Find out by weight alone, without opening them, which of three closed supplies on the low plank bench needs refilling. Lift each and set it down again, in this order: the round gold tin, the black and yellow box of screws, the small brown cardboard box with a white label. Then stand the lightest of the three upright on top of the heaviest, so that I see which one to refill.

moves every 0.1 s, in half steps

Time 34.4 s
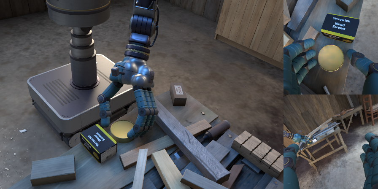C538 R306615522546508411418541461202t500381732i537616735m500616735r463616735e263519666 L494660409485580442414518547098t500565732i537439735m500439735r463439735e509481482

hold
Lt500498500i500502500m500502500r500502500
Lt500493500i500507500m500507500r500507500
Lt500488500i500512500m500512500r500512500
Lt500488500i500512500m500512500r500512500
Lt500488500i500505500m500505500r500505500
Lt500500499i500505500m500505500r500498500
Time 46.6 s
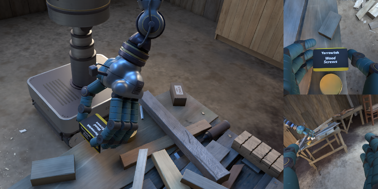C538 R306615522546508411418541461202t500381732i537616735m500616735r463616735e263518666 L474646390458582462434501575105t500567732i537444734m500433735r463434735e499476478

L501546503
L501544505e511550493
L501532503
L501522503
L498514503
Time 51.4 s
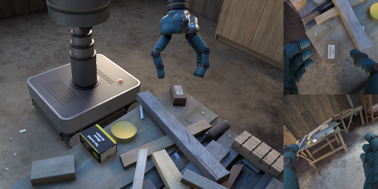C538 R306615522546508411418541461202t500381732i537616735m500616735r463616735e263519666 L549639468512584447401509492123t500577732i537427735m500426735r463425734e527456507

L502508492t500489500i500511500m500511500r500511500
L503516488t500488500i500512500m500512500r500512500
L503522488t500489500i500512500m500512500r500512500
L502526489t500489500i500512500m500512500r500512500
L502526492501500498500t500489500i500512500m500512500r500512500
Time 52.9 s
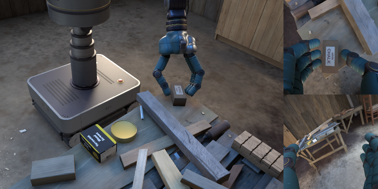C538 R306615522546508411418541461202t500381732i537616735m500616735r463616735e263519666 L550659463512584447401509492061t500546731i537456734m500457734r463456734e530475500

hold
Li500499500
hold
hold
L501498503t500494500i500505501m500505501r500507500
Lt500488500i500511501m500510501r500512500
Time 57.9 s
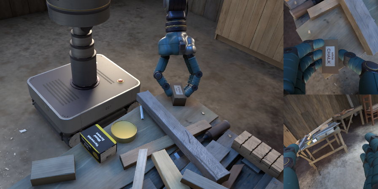C538 R306615522546508411418541461202t500381732i537616735m500616735r463616735e263519666 L550660463512584448401509492045t500537731i537469733m500463735r463466734e530476500

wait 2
Lt500497499m500503499r500503499
Lt500499500m500501500r500501500
Lt500501500i500499500m500499500r500499500
Lt500502500i500498500m500498500r500498500
Lt500502500i500497500m500497500r500497500
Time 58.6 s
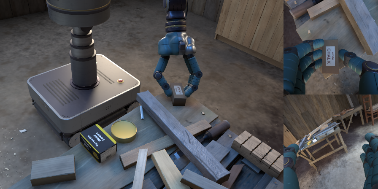C538 R306615522546508411418541461202t500381732i537616735m500616735r463616735e263519666 L550660463512584448401509492048t500539731i537468733m500462735r463464735e530476500

Lt500503500i500496500m500497500r500497500
Lt500504500i500496500m500497500r500496500
Lt500503500
Lt500501500i500497500r500497500
Lt500501500i500497501
Li500496501
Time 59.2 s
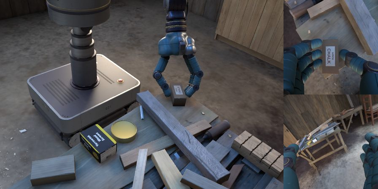C538 R306615522546508411418541461202t500381732i537616735m500616735r463616735e263519666 L550660463512584448401509492056t500543731i537461734m500459735r463459735e530476500

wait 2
Lt500495501i500505501m500506500r500506500
Lt500490501i500511501m500512500r500512500
Lt500499500i500501500m500502500r500501500
Lt500495498i500502499m500503499r500502499
Lt500493497i500500499m500504498r500501499
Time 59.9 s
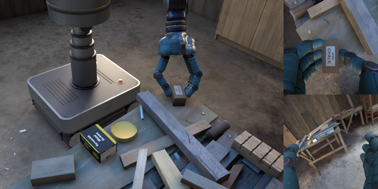C538 R306615522546508411418541461202t500381732i537616735m500616735r463616735e263519666 L550660463512584448401509492048t500539732i537465735m500463735r463464735e530476500

Lt500491497i500503499r500504499
Lt500492498i500503499m500506498r500504499
L501494503r500504499
L501486503m500507498
L499476502r500504499
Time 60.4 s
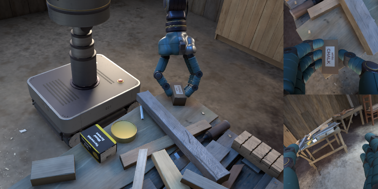C538 R306615522546508411418541461202t500381732i537616735m500616735r463616735e263519666 L550659463512584448401509492045t500537731i537467733m500463734r463465734e530475500

L499458502i500501500
L498438499500496500500e479444504
L492416493500492500500e465422505
L477402484500488500500
L459402471500486500500
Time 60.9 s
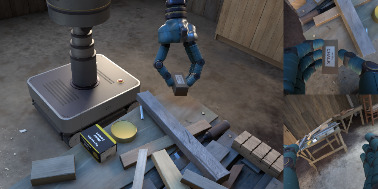C538 R306615522546508411418541461202t500381732i537616735m500616735r463616735e263519666 L548643462515584448401509487045t500537731i537468734m500463734r463465734e524460501

L442414457500484500500
L427434443500484500500
L417450436500482500500
L412464433500482500500
L409474430500482500500
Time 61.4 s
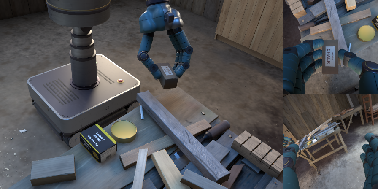C538 R306615522546508411418541461202t500381732i537616735m500616735r463616735e263519666 L530628448522584451404509472045t500537731i537468734m500463734r463465734e504444496

L408484432501482498500
L408488432499480497500
L406492431499480497500
L407496429499480497500
L407500429498480499500
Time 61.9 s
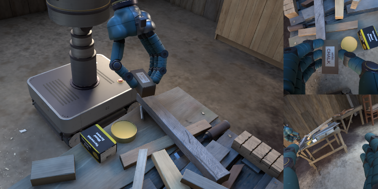C538 R306615522546508411417541461202t500381732i537616735m500616735r463616735e263519666 L507626431531585456411510456045t500537731i537468734m500463734r463465734e478442485

L407502429498480499500
L408506432499480497500
L407508429499482497500
L409512430499482497500
L414514433498484499500
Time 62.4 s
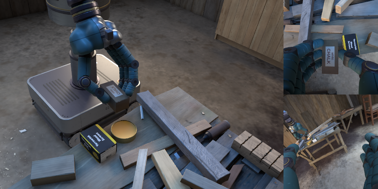C538 R306615522546508411417541461202t500381732i537616735m500616735r463616735e263518666 L485629413538585463420510441045t500537731i537468734m500463734r463465734e447448478

L418518438498486499500
L429520447498488499500
L442522457497492498500
L460522470497494498500
L476518481e478534490
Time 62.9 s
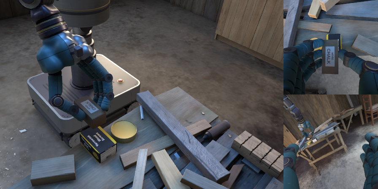C538 R306615522546508411417541461202t500381732i537616735m500616735r463616735e263518667 L468635401543584467427510433045t500537731i537468734m500463734r463465734e428459474

L486508492e487518495
L497498501499500502500e492508498
Le498502499
hold
hold
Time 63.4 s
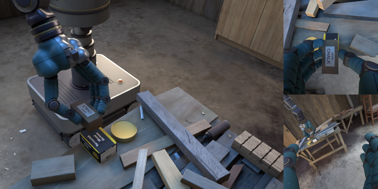C538 R306615522546508411418541461202t500381732i537616735m500616735r463616735e263518666 L466636399542584467427510432045t500537731i537468734m500463734r463465734e426461474

Lt500494499i500502499r500504499
hold
L502494501
hold
hold
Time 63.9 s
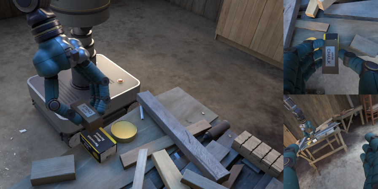C538 R306615522546508411418541461202t500381732i537616735m500616735r463616735e263518666 L466636399542584467427510432045t500537731i537469733m500463734r463465734e426461474

L501496503
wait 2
L509498496
L520500486
L533506475
L540512470
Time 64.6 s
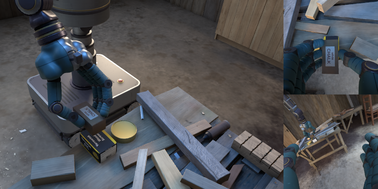C538 R306615522546508411418541461202t500381732i537616735m500616735r463616735e263518666 L470637396542584467427510432045t500537731i537469733m500463734r463465734e429463472

L538522474
L528532479
L513534489
L506530497
L501520503
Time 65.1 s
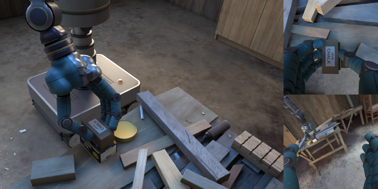C538 R306615522546508411418541461202t500381732i537616735m500616735r463616735e263518666 L476646391542585467427510432045t500537731i537469733m500463734r463465734e432472469

L499510502498502499500
hold
L498498503
hold
hold
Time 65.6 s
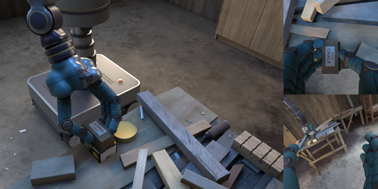C538 R306615522546508411418541461202t500381732i537616735m500616735r463616735e263518666 L476647391542584467427510433045t500537731i537469733m500463734r463465734e431473468

L501498503t500496499m500504499r500503499
L501496503t500499500m500501500r500501500
Lt500501500i500499500m500499500r500499500
L501494503t500502500i500498500m500498500r500498500
Lt500502500i500497500m500498500r500497500
L501490503t500503500i500496500m500497500r500497500
L501480503t500508500i500491501m500493500r500493500
L499464502t500513500i500485501m500488500r500488500
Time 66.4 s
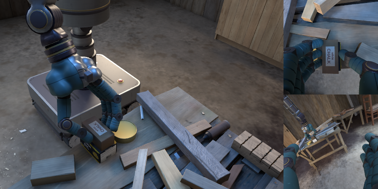C538 R306615522546508411418541461202t500381732i537616735m500616735r463616735e263519666 L476646391542584466427510433054t500541732i537465733m500459735r463461734e431472469

L499442502t500517500i500481501m500484500r500483500
L500424507t500519500i500479501m500482500r500481500
L505410526t500520500i500479501m500482500r500481500
L511406548t500515500i500485501r500486501
L517414575i500491500r500492500
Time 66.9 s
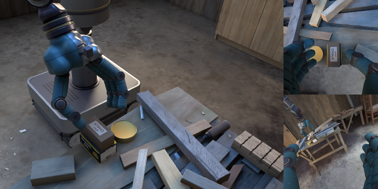C538 R306615522546508411418541461202t500381732i537616735m500616735r463616735e263519666 L477628395542584466426509433103t500566732i537436735m500435735r463436734e434455475

L520432593
L523450608t500502500
L523460611r500499500
L524468609
L527474601
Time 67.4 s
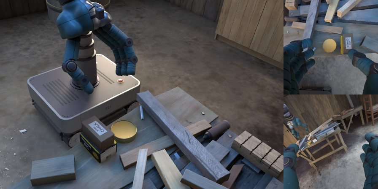C538 R306615522546507411418541461202t500381732i537616735m500616735r463616735e263519666 L481615419541584465426509433109t500570732i537432735m500433735r463433734e440436486

L521482587
L515488566
L509494540
hold
hold
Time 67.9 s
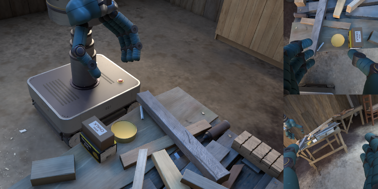C538 R306615522546508411418541461202t500381732i537616735m500616735r463616735e263519666 L484612433542584465426509433109t500570732i537432735m500433735r463432735e445431489

hold
hold
hold
L502496504
L502498504
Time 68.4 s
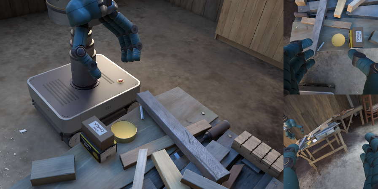C538 R306615522546508411418541461202t500381732i537616735m500616735r463616735e263519666 L484612433542584466427510433109t500570732i537432735m500433735r463432735e444431489

hold
L501498505
hold
hold
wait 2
L502496501
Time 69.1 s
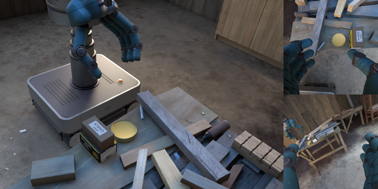C538 R306615522546508411418541461202t500381732i537616735m500616735r463616735e263519666 L484613433542584466427510433109t500570732i537432735m500433735r463432735e445431489

hold
hold
hold
hold
hold
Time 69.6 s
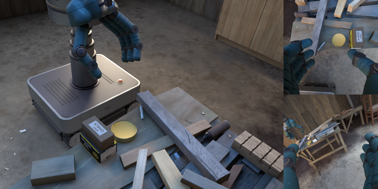C538 R306615522546508411418541461202t500381732i537616735m500616735r463616735e263519666 L484612433542584466427510433109t500570732i537432735m500433735r463432735e445431489

hold
hold
hold
hold
hold
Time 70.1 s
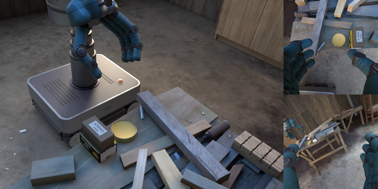C538 R306615522546508411418541461202t500381732i537616735m500616735r463616735e263519666 L484612433542584466427510433109t500570732i537432735m500433735r463432735e445431489

done
